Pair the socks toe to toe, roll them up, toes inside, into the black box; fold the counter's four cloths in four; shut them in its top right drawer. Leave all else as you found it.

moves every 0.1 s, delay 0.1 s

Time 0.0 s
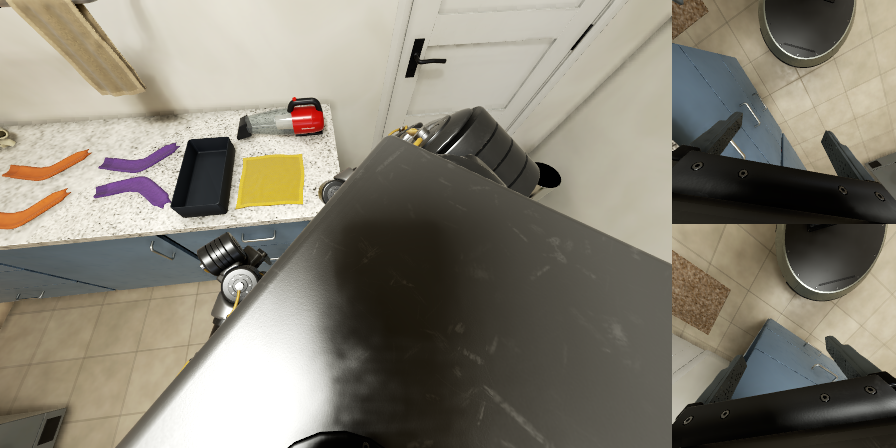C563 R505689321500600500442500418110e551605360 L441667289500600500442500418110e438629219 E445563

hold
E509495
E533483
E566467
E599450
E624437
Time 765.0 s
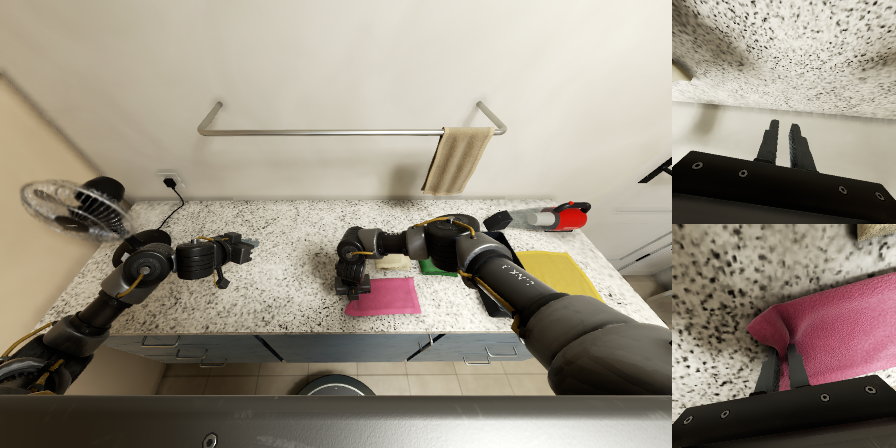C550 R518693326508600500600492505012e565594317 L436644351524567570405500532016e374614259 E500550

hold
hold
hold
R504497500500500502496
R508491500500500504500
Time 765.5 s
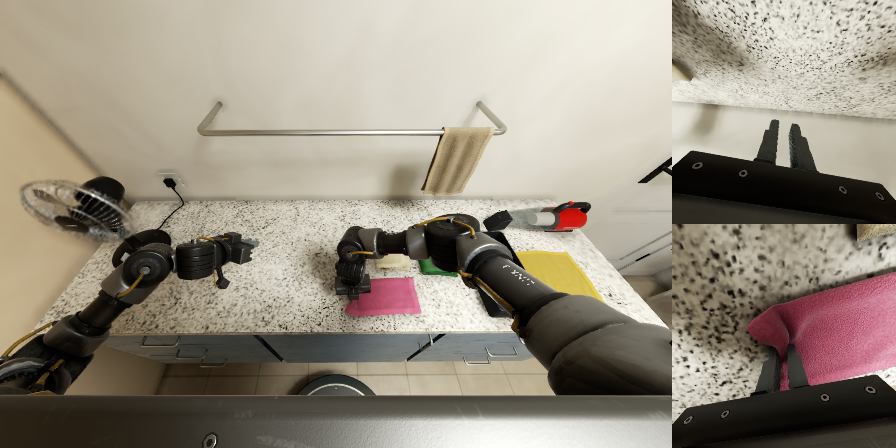C550 R518693325507600500600493505010e565594317 L436644351524567570405500532016e374614259 E500550

R510488501500500505500
R510486501499500505500
R511486500499500505500
R511486500500500505500
R512486500500500506500
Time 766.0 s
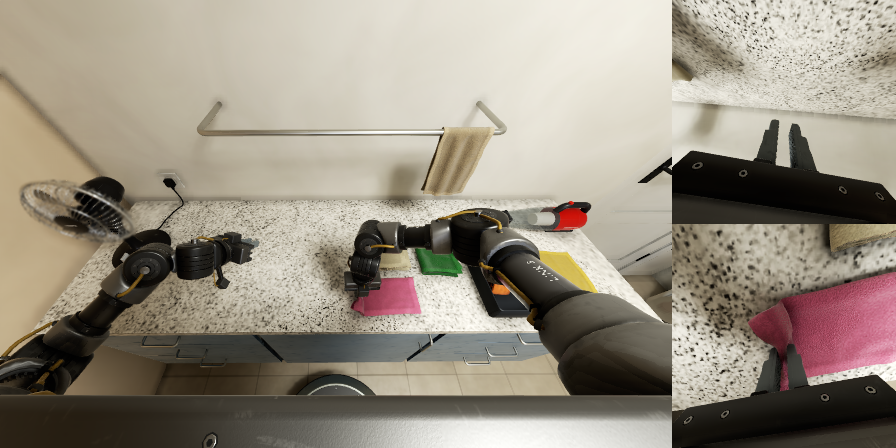C550 R524685326498600500600502505008e580590318 L436644351524567570405500532016e374614259 E500550

R515486501499500507500
R517486501499500507500
R517486501499500508497
R518487501500500508500
R520488501500500508500
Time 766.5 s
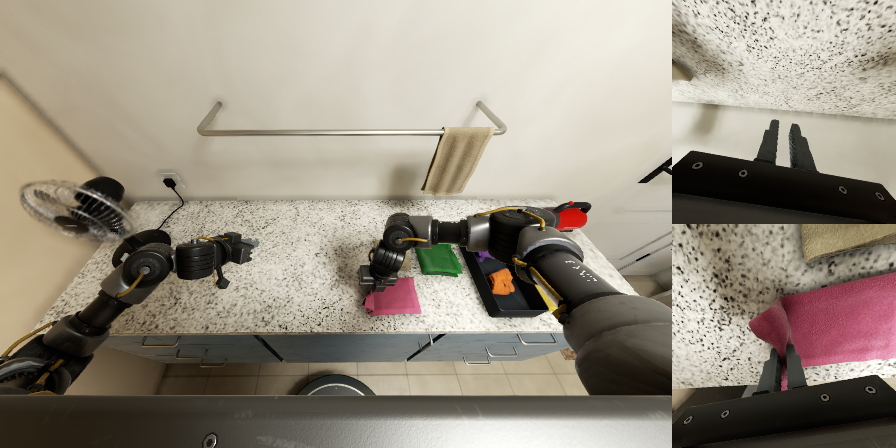C550 R531678326486599499599514505008e594587316 L436644350524567570405500532016e374614259 E500550

R521489500499500508497
R523490501499500509500
R523494501499500510500
R522499501499500511500
R521504500499500512500
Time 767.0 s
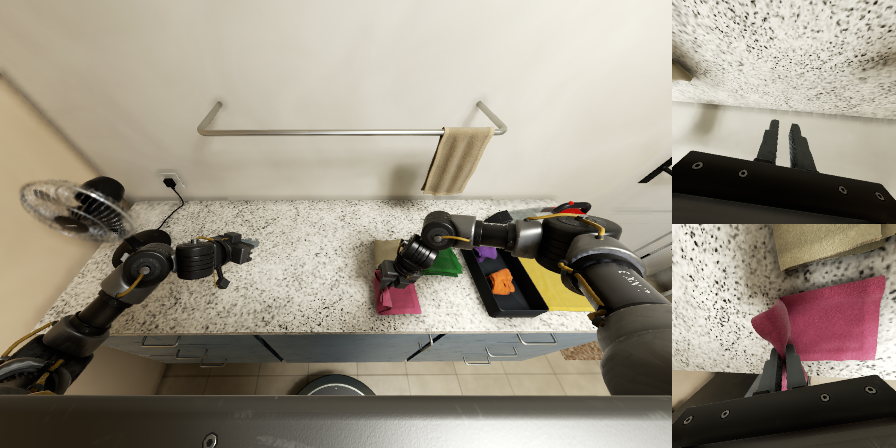C550 R544674327469595498595531505008e617584306 L436644351524567570405500532016e374614259 E500550

R521507501500500513500
R519509501500500513500
R519510501500500512500
R518511500500500511500
R516511501500501510500
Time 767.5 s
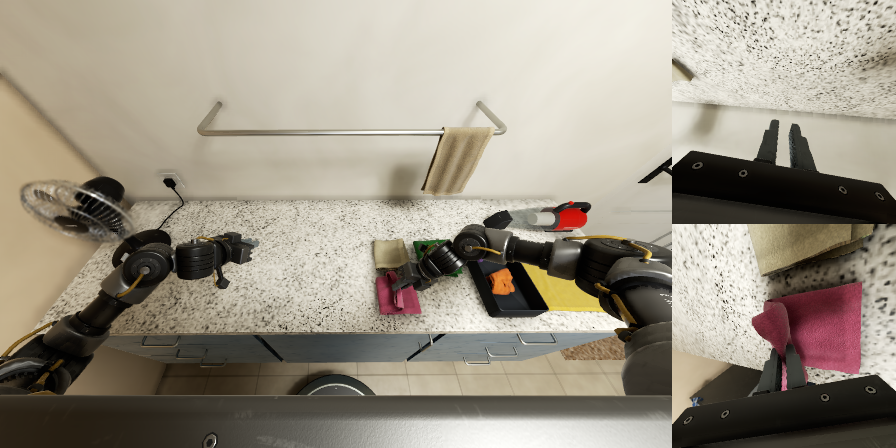C550 R553678327451587497587549505008e628586296 L436644351524567570405500532016e374614259 E500550

R514511501499501510500
R513510500499500509500
R512510500500500508500
R512510500500500508500
R512510500500500508500
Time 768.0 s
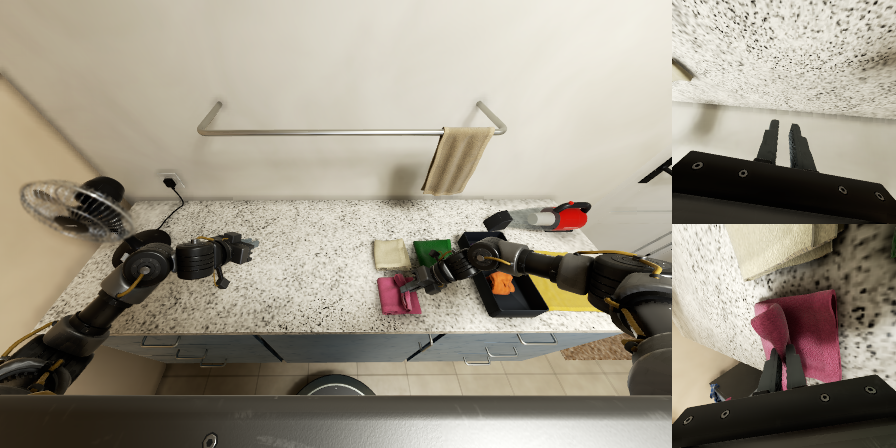C550 R560684328437578497578563504008e632590290 L436644350524567570405500532016e374614259 E500550

R511509500500500507500
R506506500
R502502500
hold
hold
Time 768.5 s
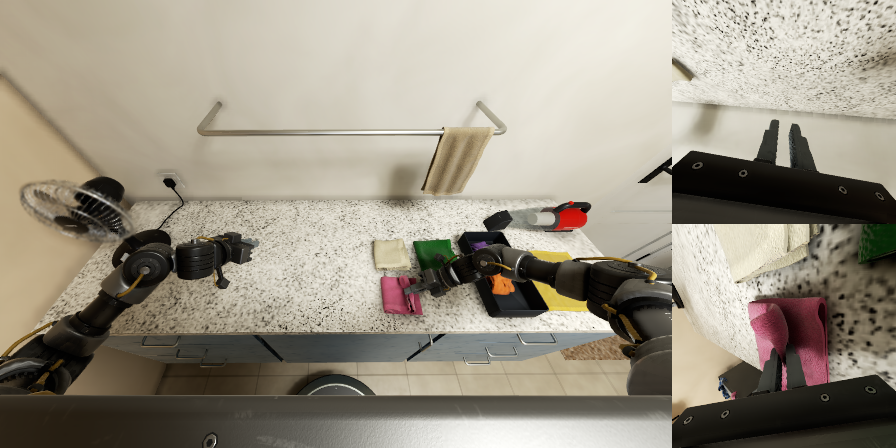C550 R564687328432573496573568504008e632593288 L436644350524567570405500532016e374614259 E500550

hold
R502501500500500501500
R503502500
R504503500500500502500
R503502500
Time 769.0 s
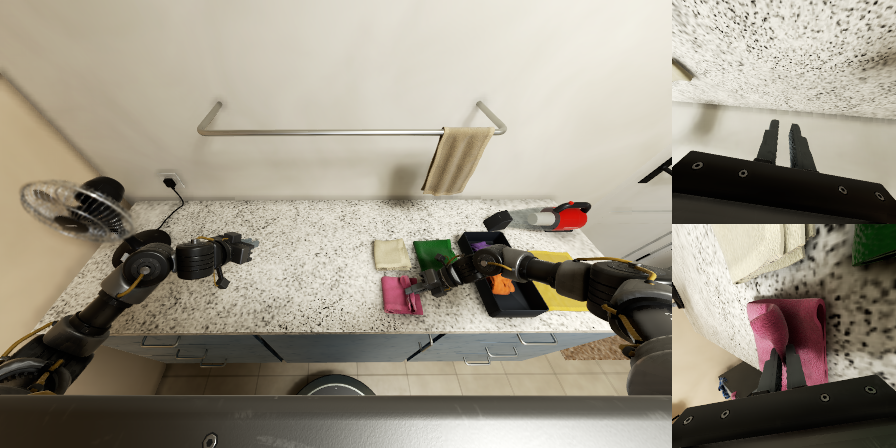C550 R565687328431572497572569504008e632593288 L436644351524567570405500532016e374614259 E500550

hold
R501500500
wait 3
R500499500500500500520
R500497500
R500497500
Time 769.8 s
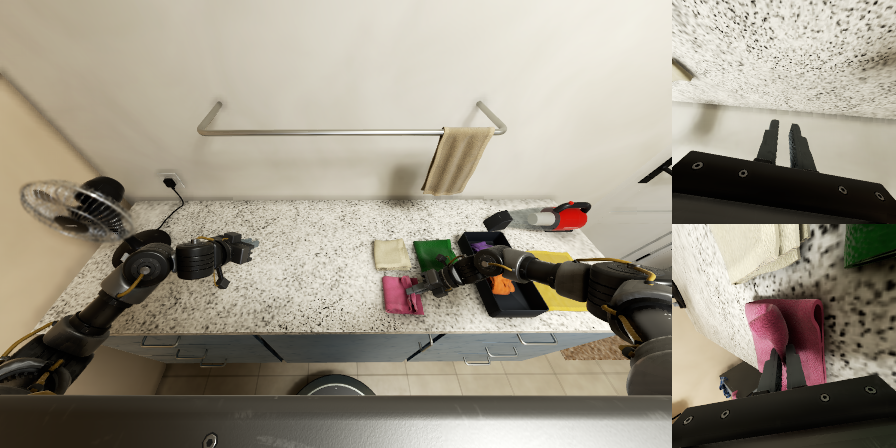C550 R566688328431572496572569504011e632593287 L436644350524567570405500532016e374614259 E500550

R501497500
hold
hold
hold
hold
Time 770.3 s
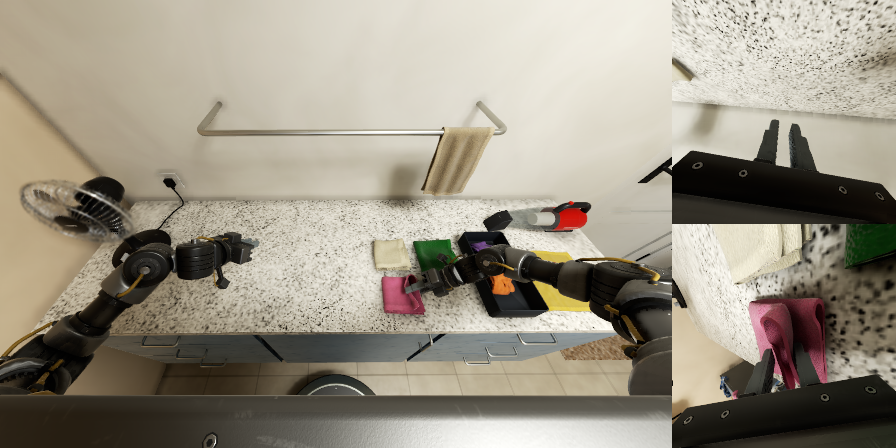C550 R566687328430572497572570504028e633592287 L436644351524567570405500532016e374614259 E500550

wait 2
R505495500
R510490500
R513486501
R513485500
R514483500500500498500
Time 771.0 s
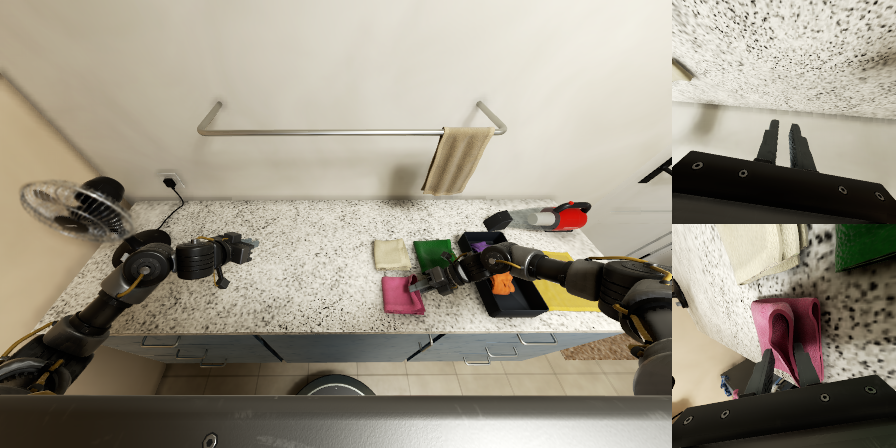C550 R569683328431572497572570504028e635590286 L436644351524567570405500532016e374614259 E500550

R514481500500500496500e511482500
R512479501500500493500
R511479501500500490500
R509479500500500490500
R508481500500500490500
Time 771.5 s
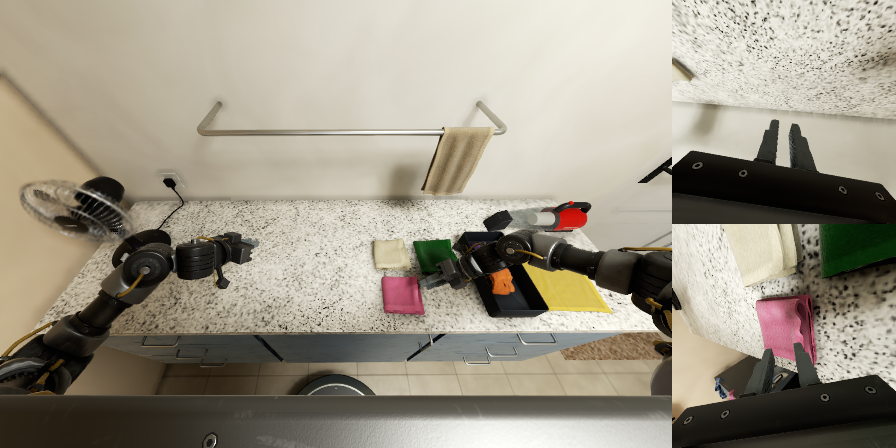C550 R576673329438578497578562504028e641580285 L436644350524567570405500532016e374614259 E500550

R507483500500500491500
R507486500500500493500
R504492500500499496500
hold
hold
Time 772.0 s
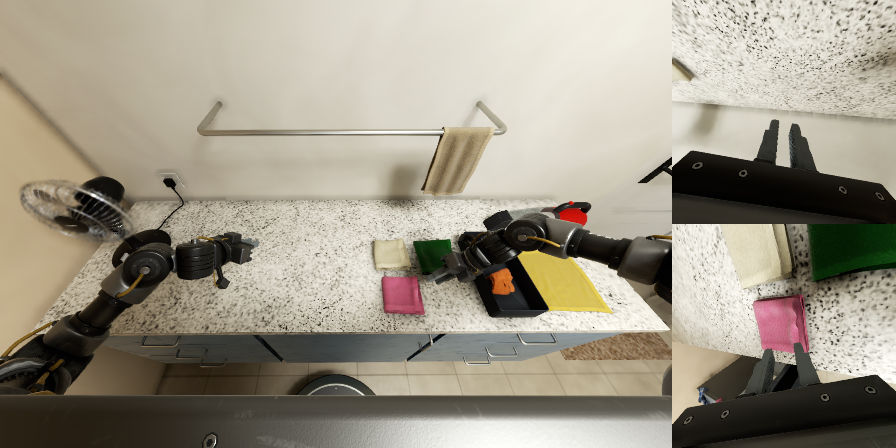C550 R580665329449586498586551505028e644573285 L436644351524567570405500532016e374614259 E500550

R509498499501497498518
R518497498502493495500
R522496498503491494500
R522497498503491494500
R524496498503491493500
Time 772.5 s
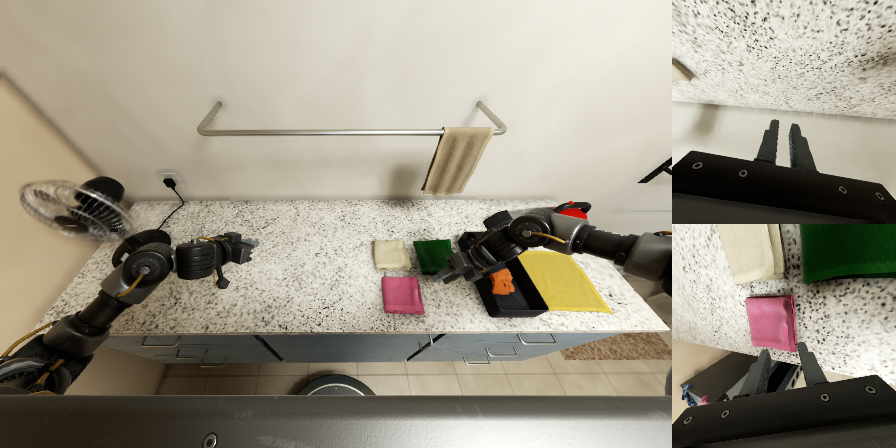C550 R586664328455589496588545513044e645571285 L436644351524567570405500532016e374614259 E500550

R525496497503490493500
R526496498503489493500
R528496497503489492500
R529495497503488492500
R530495497503488492500
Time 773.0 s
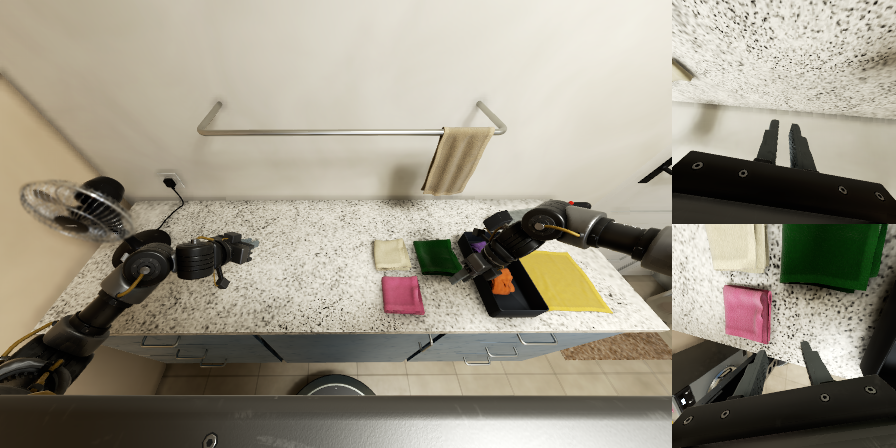C550 R599662327468594494589533532046e647566283 L436644350524567570405500532016e374614259 E500550

R531495498504488491500e504487498
R532495497504487491500e505487495
R533494497504486491500
R534494497504486490500
R536494498504486490500
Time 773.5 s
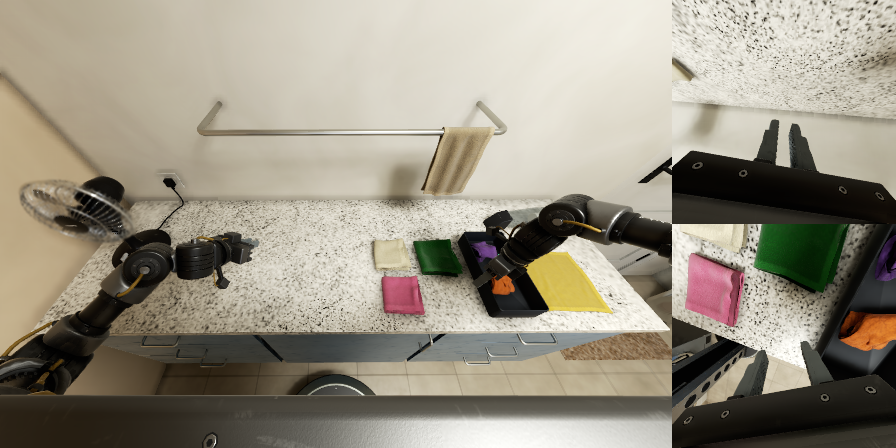C550 R616659326484599495582516555046e649560281 L436644350524567570405500532016e374614259 E500550

R536495498504486491500
R537499497502485492500
R537505496501484493500
R539510497500484494500
R539513496498484495500
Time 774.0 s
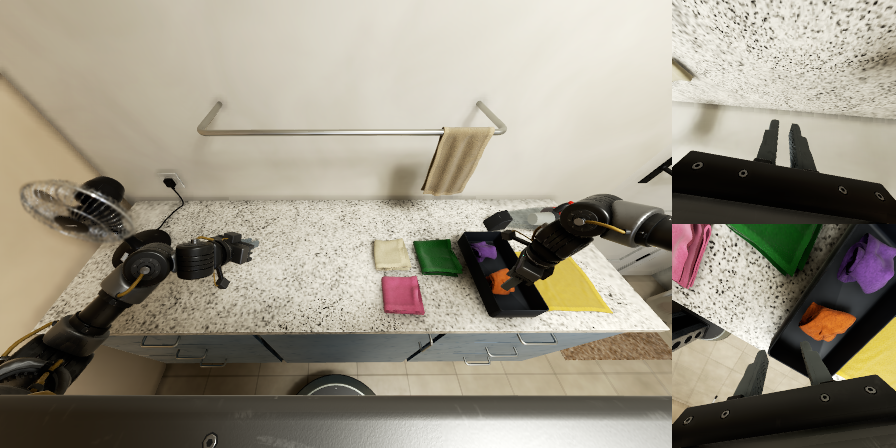C550 R636658325500600499565501576046e652558276 L436644351524567570405500532016e374614259 E500550

R538514496497484496500
R536514496498484496500
R535513496499484496500
R534513496498485496500
R532512496498486496500
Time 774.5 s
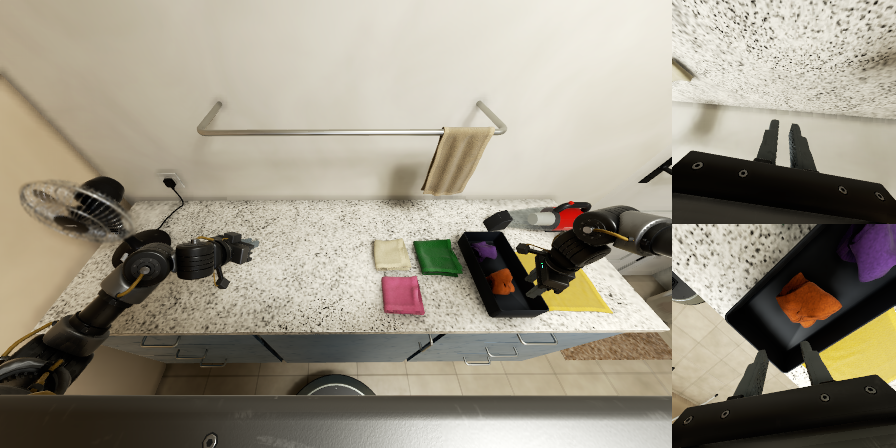C550 R656665322508600497540500592046e652560276 L436644350524567570405500532016e374614259 E500550

R531512498498487496500
R529511498499487497500
R528510497499488497500
R527509497499489497500
R526510497498489497500e494505508
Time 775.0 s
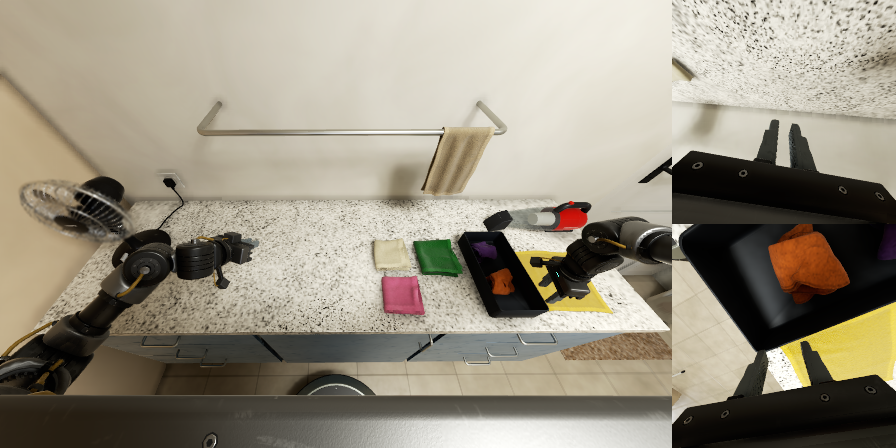C550 R674672321516599496515501599046e650564278 L436644350524567570405500532016e374614259 E500550

R525510498498489497500e492502512
R523508499499490497500e493500513
R514505499500494498500e496498508
hold
hold
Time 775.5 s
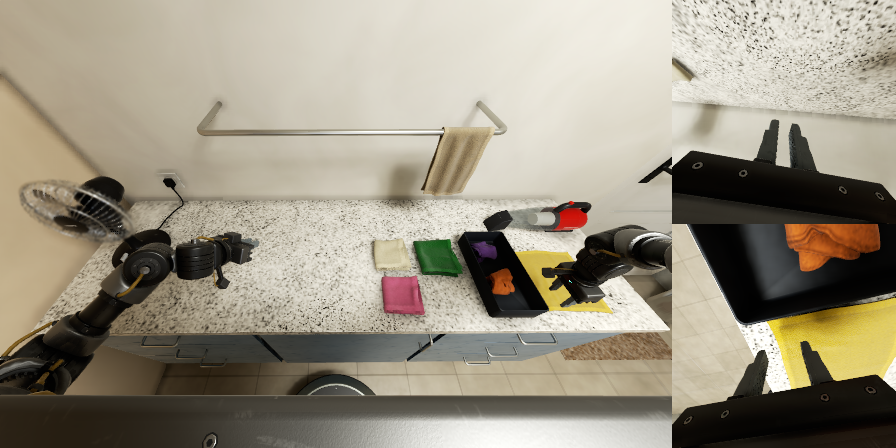C550 R684676320520598497499504600046e647565283 L436644350524567570405500532016e374614259 E500550

hold
hold
hold
R500504500
R499508498502499500500
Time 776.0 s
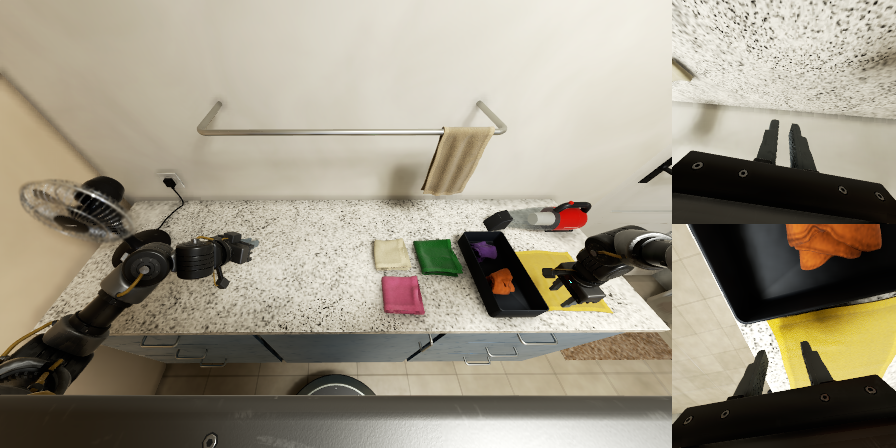C550 R684676320520598497499503600046e647564283 L436644351524567570405500532016e374614259 E500550

R498511497503499500500
R499513497503500500500
R499514498503500500500
R499515497503499500500
R499515498503499500500
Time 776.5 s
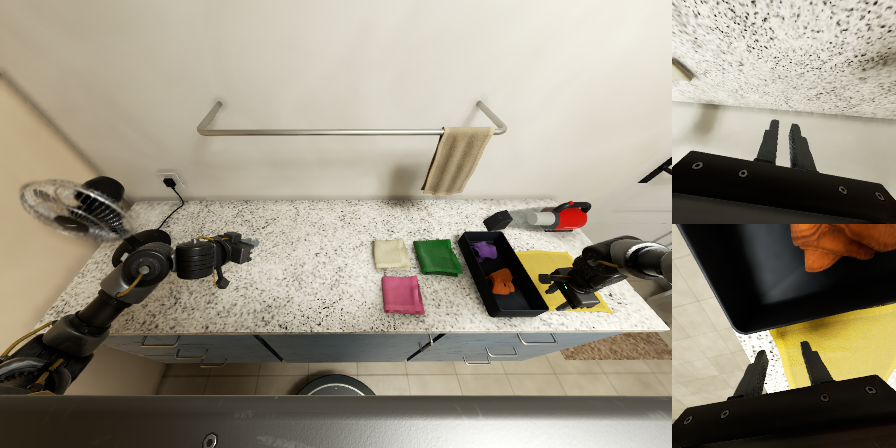C550 R683682319520598501499499600046e647568281 L436643351524567570405500532016e374614259 E500550

R500516498502499500500
R501515499
R502513500501500500500
R502512501
R501510500
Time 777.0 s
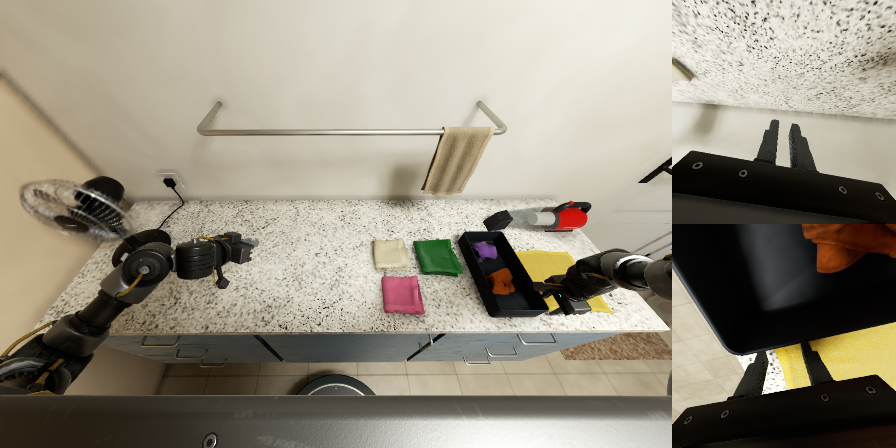C550 R684690318520598504497496600046e646574281 L436644351524567570405500532016e374614259 E500550

R501506500
hold
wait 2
R500501499
R500502499
hold
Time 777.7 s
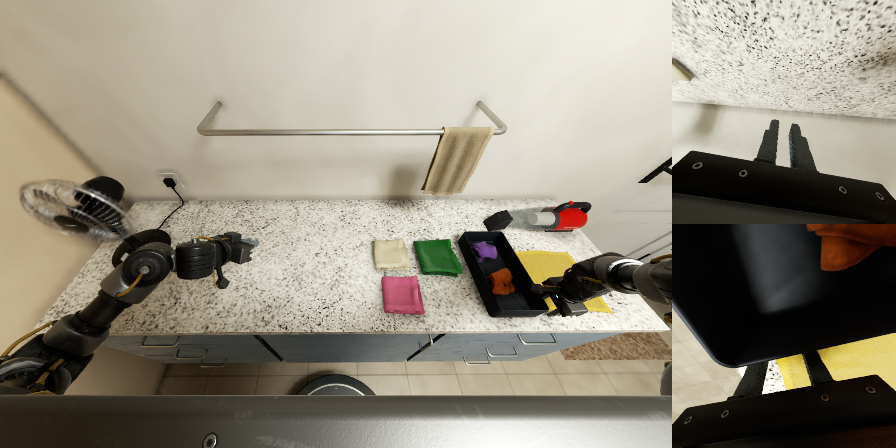C550 R684693318520598505497495600046e644577282 L436644350524567570405500532016e374614259 E500550

hold
hold
R500501501499500500492
R500501503
R500501504
R500501504500500500492
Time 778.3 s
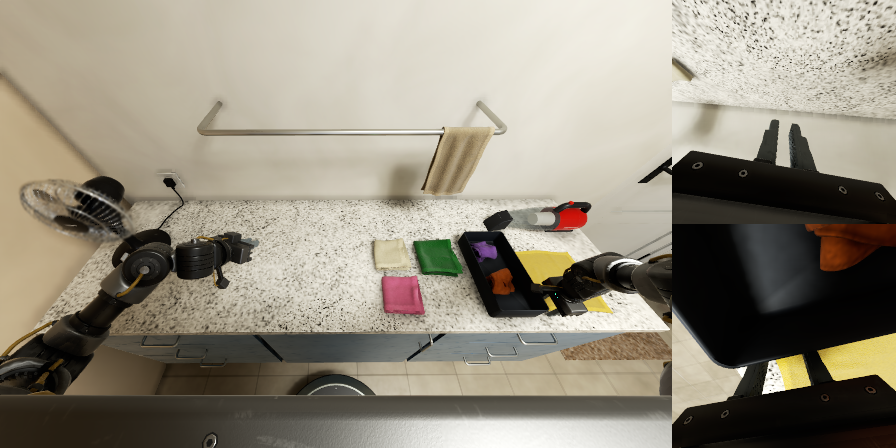C550 R684693319520598505497496600040e644578283 L436644351524567570405500532016e374614259 E500550

R500501505
R500502505500500500492
R500502505
R500501504499500500492
R500502505
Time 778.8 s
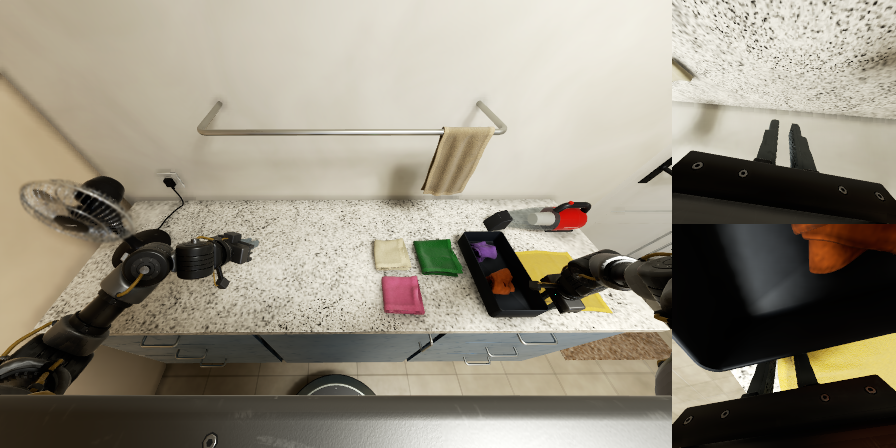C550 R685693321520598505497495600024e643579284 L437644351524567570405500532016e374614259 E500550

R500502504500500500493
hold
R500502501500500500496
hold
R500502500500500500497
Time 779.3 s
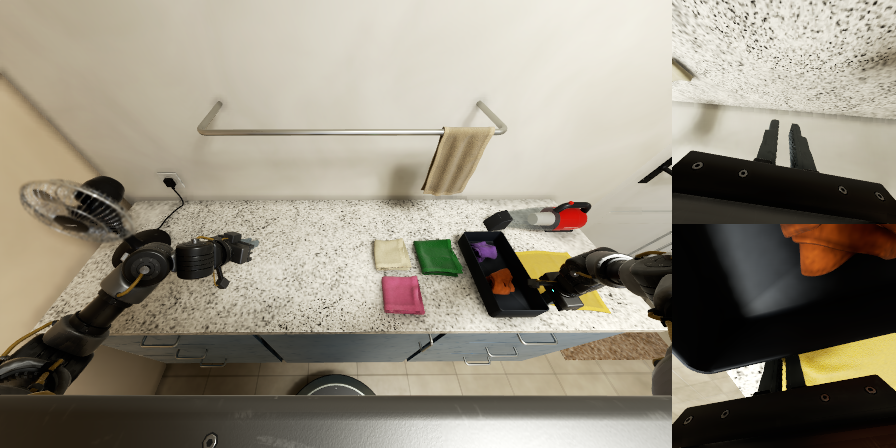C550 R684693323520598505497495600006e642580285 L437644351524567570405500532016e374614259 E500550

hold
hold
R502494501
R503486503499501500500
R504480503
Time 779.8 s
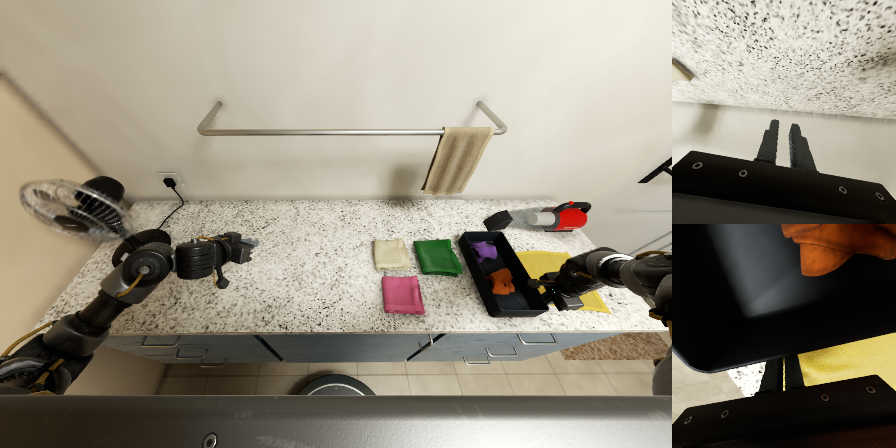C550 R684692323521598505497495600005e642579285 L436644351524567570405500532016e374614259 E500550

R504478504499501500500
R504476503499502499500
R504475503
R505474504500502499500
R506473505500503500500
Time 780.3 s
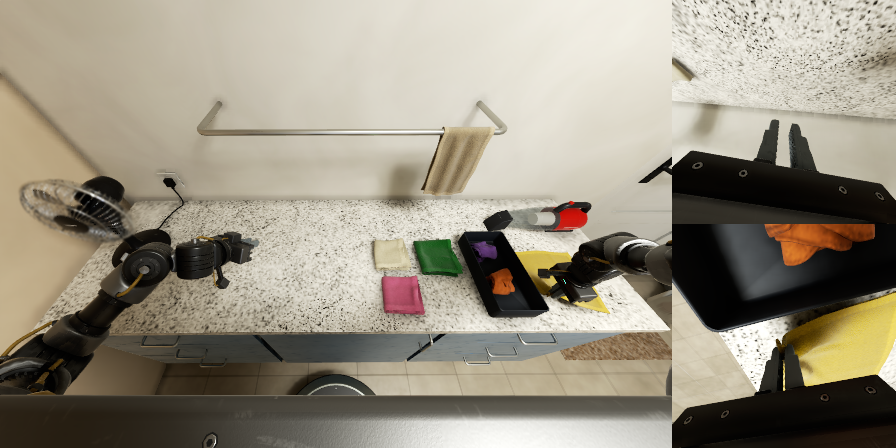C550 R687680325522598503500497600005e645569284 L436644351524567570405500532016e374614259 E500550

R507471507503504499500
R507470508505505498500
R508469508507506498500
R508469508507507498500
R508469509507507498500
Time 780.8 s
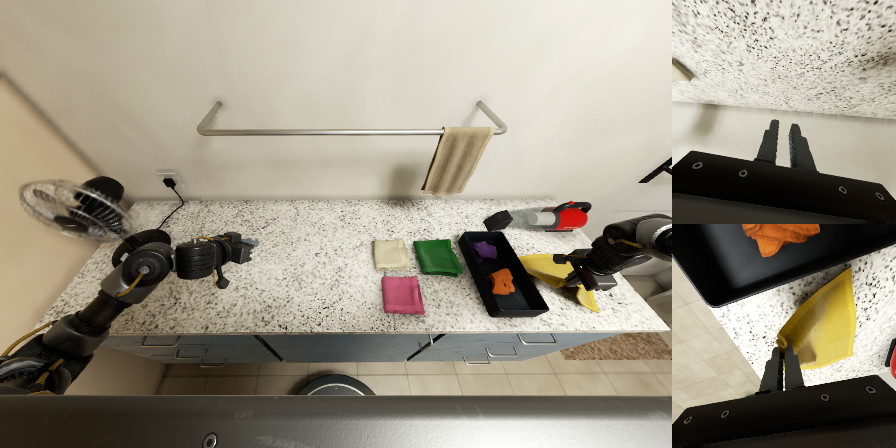C550 R690665328524597508507490599005e650558280 L436644350524567570405500532016e374614259 E500550

R508470509507506498500
R507472508507505498500
R507472508507506498500
R507473508506506499500
R507475507506505499500
